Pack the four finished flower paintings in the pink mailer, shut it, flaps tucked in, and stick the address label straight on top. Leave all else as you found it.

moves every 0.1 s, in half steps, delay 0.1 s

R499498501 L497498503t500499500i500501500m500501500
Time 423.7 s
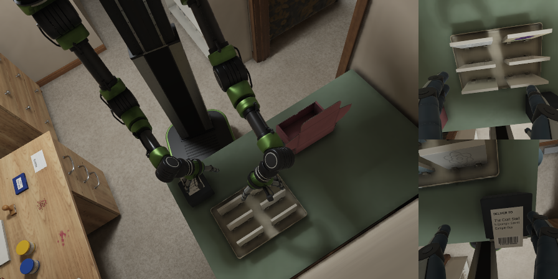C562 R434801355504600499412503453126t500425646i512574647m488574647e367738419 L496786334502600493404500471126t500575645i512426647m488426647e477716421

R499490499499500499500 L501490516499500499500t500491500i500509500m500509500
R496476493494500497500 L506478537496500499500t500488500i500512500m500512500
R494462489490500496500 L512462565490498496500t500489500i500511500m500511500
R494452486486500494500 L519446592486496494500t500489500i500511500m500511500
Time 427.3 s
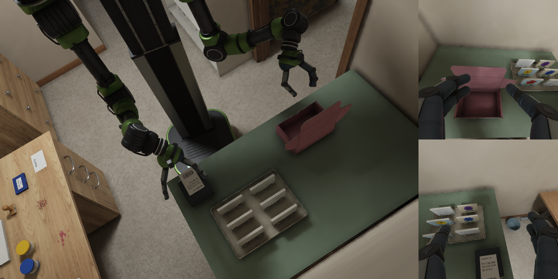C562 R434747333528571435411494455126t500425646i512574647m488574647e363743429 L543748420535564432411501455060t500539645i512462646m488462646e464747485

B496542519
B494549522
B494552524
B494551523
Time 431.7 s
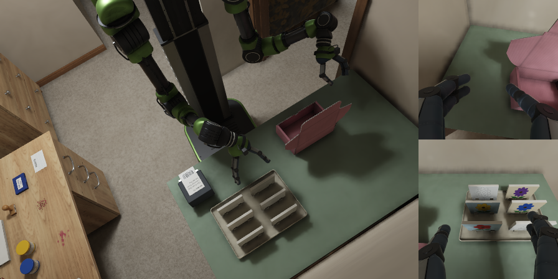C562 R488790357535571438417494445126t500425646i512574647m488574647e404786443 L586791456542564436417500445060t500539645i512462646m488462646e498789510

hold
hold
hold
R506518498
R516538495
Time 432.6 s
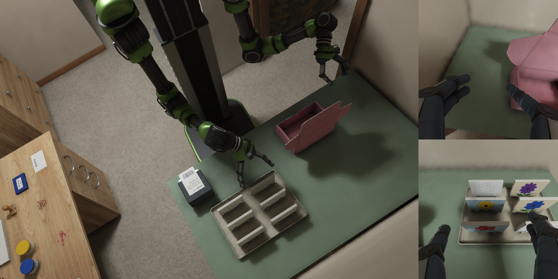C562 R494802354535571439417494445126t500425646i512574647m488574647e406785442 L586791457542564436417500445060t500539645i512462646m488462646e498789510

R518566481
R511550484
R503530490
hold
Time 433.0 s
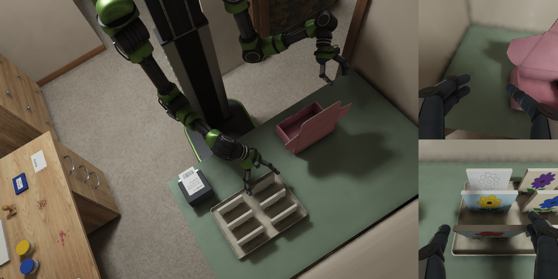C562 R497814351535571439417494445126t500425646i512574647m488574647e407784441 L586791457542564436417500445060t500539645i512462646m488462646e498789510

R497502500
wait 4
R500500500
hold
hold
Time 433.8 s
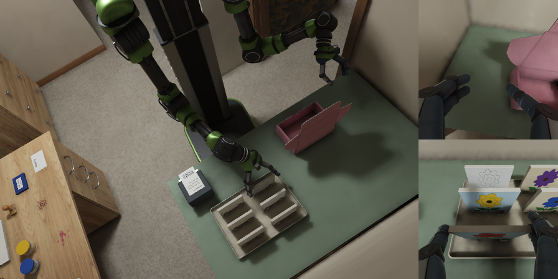C562 R497815350535571439417494445126t500425646i512574647m488574647e407784440 L586791457542564436417500445060t500539645i512462646m488462646e498789510

hold
Rt500504500i500496500m500496500
Rt500512500i500488500m500488500
Rt500503501i500498501m500498501
Rt500507502i500495501m500495501
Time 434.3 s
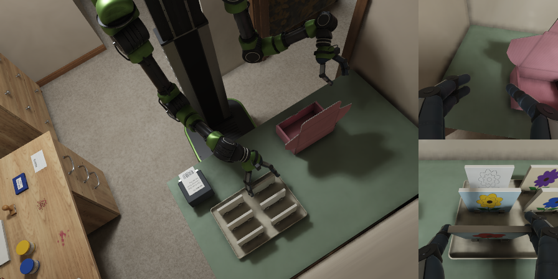C562 R497815350535571439417494445118t500432646i512566647m488568647e407784440 L586791457542564436417500445060t500539645i512462646m488462646e498789510

Rt500511503i500494502m500491503
Rt500514503i500490502m500489502
R496494501m500489502
R496478501t500510502i500495501m500486503
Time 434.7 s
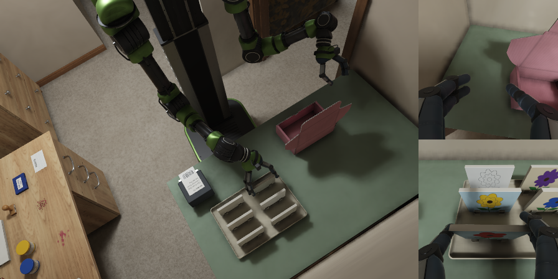C562 R498815350535571439417494445112t500436647i512560649m488569647e407784440 L586791457542564436417500445060t500539645i512462646m488462646e498789510

R495458504i500496500m500485503
R496440521m500484503
R493430546t500510501i500499500
R493430586
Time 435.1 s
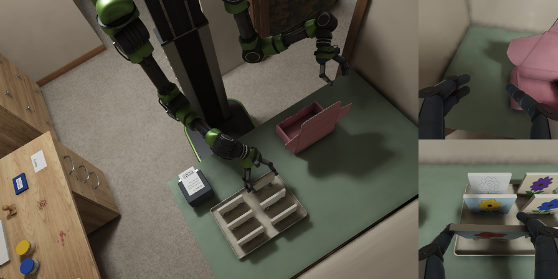C562 R497806354535571439417494445110t500436647i512556649m488569647e407785442 L586791456542564436417500445060t500539645i512462646m488462646e498789510

R499434620501500502500
R516440639505500504500
R539444642509500505500
R567450633513500507500t500509502m500483504
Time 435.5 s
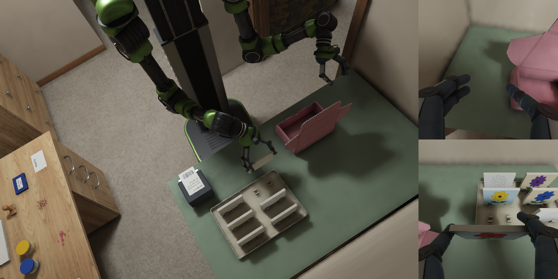C562 R500795376534573440417493445110t500437647i512557649m488569646e405787450 L586791457542564436417500445060t500539645i512462646m488462646e498789510

R590456623516500508500
R610462612516500508500
R619472605516500508500
R624482604516500508500
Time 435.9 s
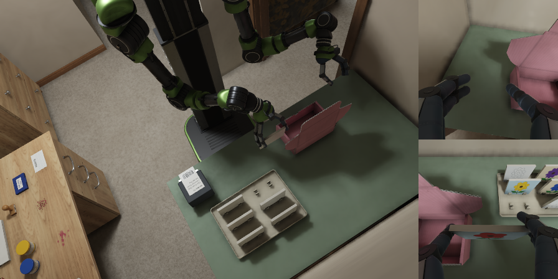C562 R518788397530580447417494445110t500436647i512557649m488569646e418783450 L586791456542565436417500445060t500539645i512462646m488462646e498789510

R624492601516500508500
R617502599513500507500
R605512593511500504500
R579522576508498504500
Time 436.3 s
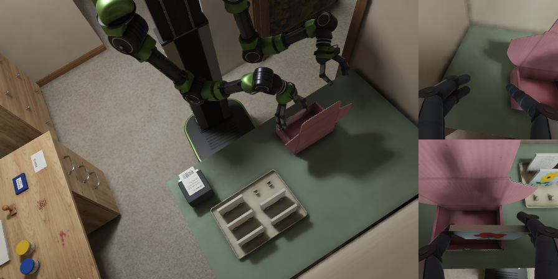C562 R540789415525585454417495445110t500436647i512557649m488569646e435775452 L586791457542565436417500445060t500539645i512462646m488462646e498789510

R552526554506498501500
R525518529
R508510514502500499500
hold
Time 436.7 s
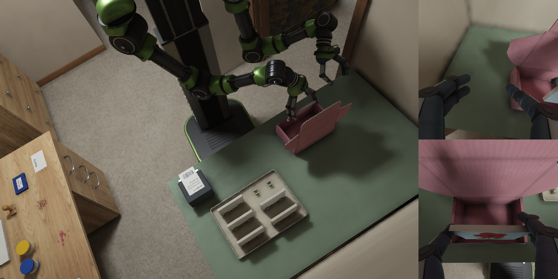C562 R547793422524587456417495444110t500436647i512557649m488569646e439773454 L586791457542564436417500445060t500539645i512462646m488462646e498789510

hold
hold
R497518500503500500500
R499542498
R499566498504500502500m500482504
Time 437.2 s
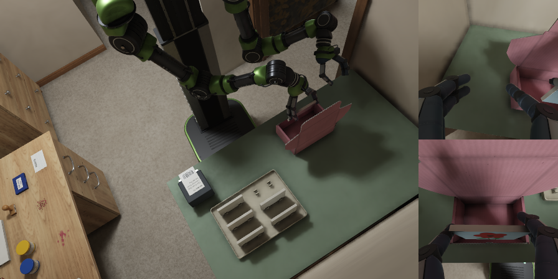C562 R547795422524587457417496444110t500436647i512557649m488569646e439773454 L586791457542564436417500445060t500539645i512462646m488462646e498789510

R500576497504500502500
R499578496505500504500
R499572498
R497558500503500500500
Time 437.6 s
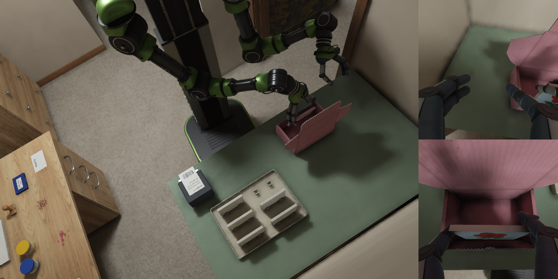C562 R548808421522589459417495444110t500436647i512557649m488569647e437774454 L586791457542564436417500445060t500539645i512462646m488462646e498789510

R499544498
R504530489499500498500
R511522479498500497500
R517520469495500496500
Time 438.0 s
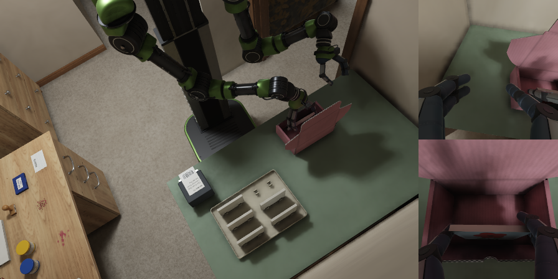C562 R548816420523589460417496444110t500436647i512557649m488569647e437774453 L586791457542564436417500445060t500539645i512462646m488462646e498789510

R517524467494498495500
R516530468492500496500
R512534470491500495500
R510536474491500495500
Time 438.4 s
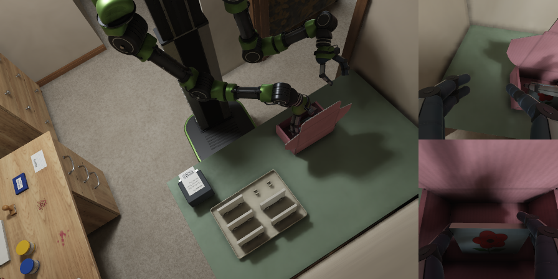C562 R552821414525587456417495444110t500436647i512557650m488569647e440772451 L586791457542564436417500445060t500539645i512462646m488462646e498789510

R508538478
R508538484495500496500
R506536488
R502524493
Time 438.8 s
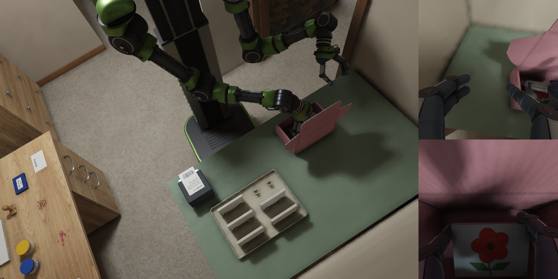C562 R554828410526584453417495445110t500436647i512557650m488569647e442770450 L586791457542564436417500445060t500539645i512462646m488462646e498789510

hold
hold
hold
Rt500505501m500491502
R497500500t500501500m500500501
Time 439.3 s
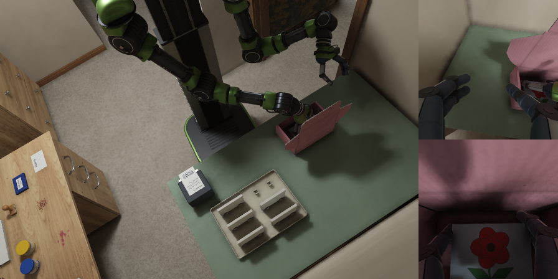C562 R555830409527584453417496445111t500435646i512557650m488571646e442770449 L586791457542564436417500445060t500539645i512462646m488462646e498789510

Rt500498500i500502500m500502500
Rt500497500i500503500m500502500
Rt500496501i500505501m500502501
Rt500493500i500509500m500502500
Rt500491499i500510498
Rt500491498i500509497
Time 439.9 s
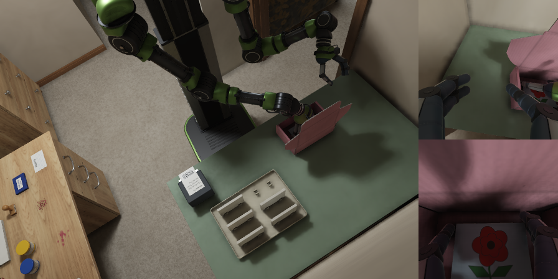C562 R554830409527584453417496445123t500430647i512565650m488573647e442770449 L586791457542564436417500445060t500539645i512462646m488462646e498789510

Rt500493498i500507498
R498496501i500505498
R497486502t500499499
R495466506t500503500
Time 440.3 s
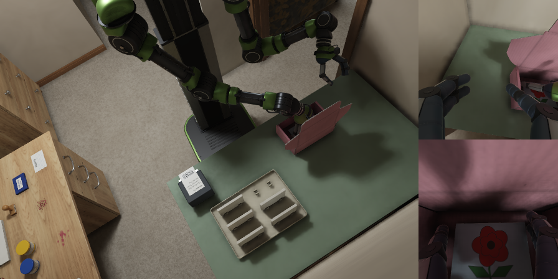C562 R555830409527584453417495445126t500421645i512573647m488574646e442770450 L586791457542564436417500445060t500539645i512462646m488462646e498789510

R491442512t500503501
R489420516499500498500
R477400523496500498500
R456382531493500498500t500501500
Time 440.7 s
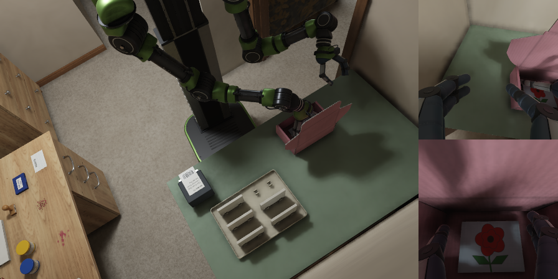C562 R553820411527584452417496444126t500424645i512573647m488574646e439772451 L586791457542564436417500445060t500539645i512462646m488462646e498789510

R421388526492500496500
R385410505491500495500
R360444476491500495500
R351472448489500496500
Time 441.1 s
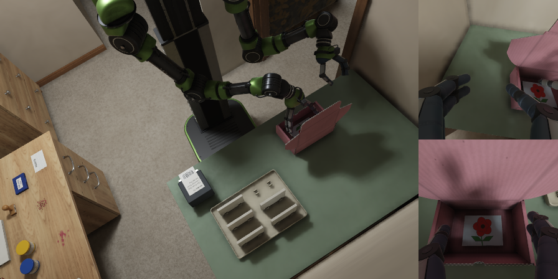C562 R539801414530580449417495444126t500425645i512574647m488574646e424781455 L586791457542564436417500445060t500539645i512462646m488462646e498789510

R357492423490500497500
R365506404490502497500
R382512389492502496500
R395514377492502496500
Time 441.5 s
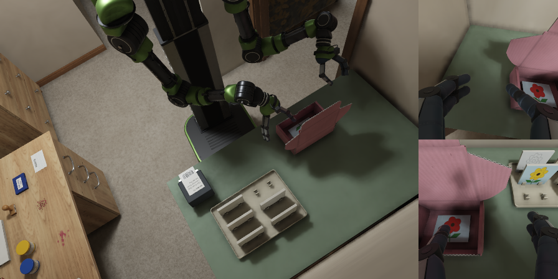C562 R514800400532576444417495444126t500425645i512574647m488574646e406787455 L586791456542564436417500445060t500539645i512462646m488462646e498789510

R412512366492500496500
R429510355493500498500
R451508348493500498500
R475502343493502498500
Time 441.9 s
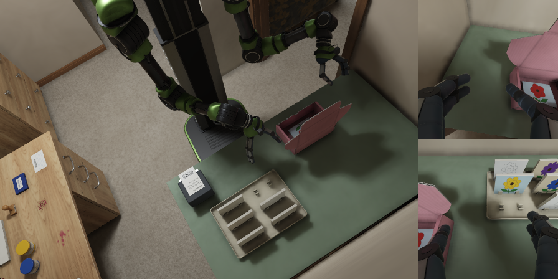C562 R500802376534573441417494444126t500425645i512574647m488574646e403787450 L586791457542564436417500445060t500539645i512462646m488462646e498789510

R497500346495502496500
R517496355
R529498377497500500500
R532502407497500500500
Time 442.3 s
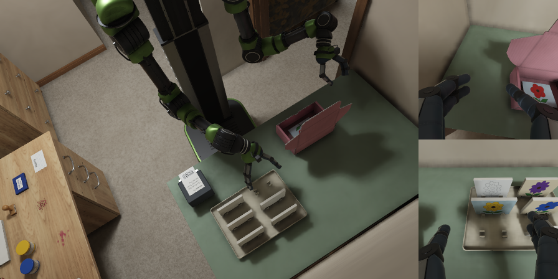C562 R500803348535571439417494445126t500425645i512574647m488574646e412781434 L586791456542564436417500445060t500539645i512462646m488462646e498789510

R526504445
R512502476
hold
R498498501
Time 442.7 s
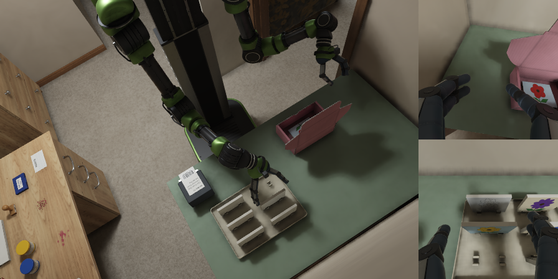C562 R504803338535571439417494445126t500425645i512574647m488574646e416777429 L586791456542564436417500445060t500539645i512462646m488462646e498789510

hold
hold
hold
R502512496
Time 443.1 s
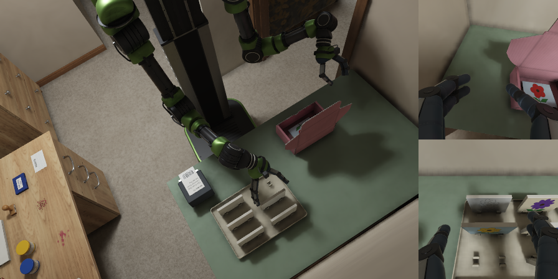C562 R504803338535571439417494445126t500425645i512574647m488574646e416777429 L586791457542564436417500445060t500539645i512462646m488462646e498789510

R504526492
R507538487
R506544485
R506542485
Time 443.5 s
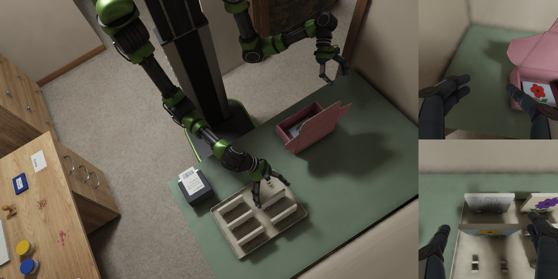C562 R506809336535571439417494445126t500425645i512574647m488574646e417776427 L586791457542564436417500445060t500539645i512462646m488462646e498789510

R505536486
R504522492
R500510497
hold
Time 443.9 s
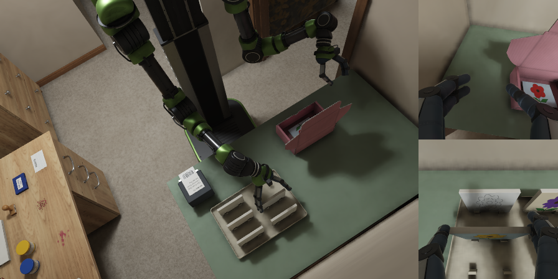C562 R507815334535571439417494445126t500425645i512574647m488574646e418775426 L586791457542564436417500445060t500539645i512462646m488462646e498789510

hold
Rt500504500i500496500m500495500
Rt500512500i500488500m500488500
Rt500504501i500497501m500496501
Rt500508503i500495502m500494502
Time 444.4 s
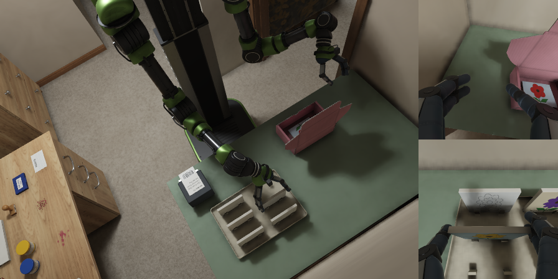C562 R507815334535571439417494445118t500432646i512565647m488567646e418775426 L586791457542564436417500445060t500539645i512462646m488462646e498789510

Rt500511504i500494503m500490504
Rt500513503i500491502
R497496500i500493501m500488503
R497480500t500509502m500486503
